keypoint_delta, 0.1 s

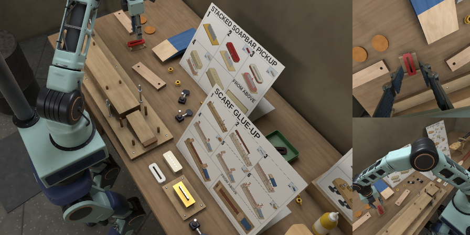R -162 1021 1200, 1 100 0, 37 0 -93, 45. Base. Camera 1110, 1 81 58, 100 -1 0

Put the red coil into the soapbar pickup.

R493518508499499502499500502 B500500500
